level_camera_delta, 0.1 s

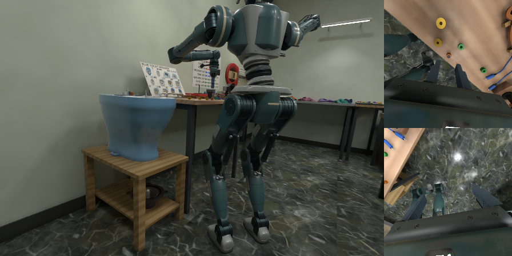R 487 -179 1466, 0 100 0, 94 0 33, 110. L 142 -49 1384, 0 100 -1, 12 1 99, 35. Base. Camera 846, 1 18 98, 100 -5 0

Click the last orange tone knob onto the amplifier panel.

R500500500 L504519501500500500500 B500500500
